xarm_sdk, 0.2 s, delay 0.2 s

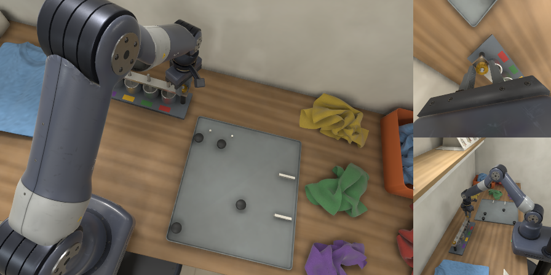R 583 -94 109, 0 0 -100, -91 41 0, 34. Base. Camera 140 -228 812, 39 1 -92, 28 -95 11
arm.set_servo_cartesian([582.9, -94.3, 109.2, -180.0, 0.1, -114.5])
arm.set_gripper_position(260)
base.move(0.0, 0.0, 0.0)

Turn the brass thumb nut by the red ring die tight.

arm.set_servo_cartesian([583.3, -94.4, 108.9, -180.1, 0.1, -62.9])
base.move(0.1, 0.1, 0.0)
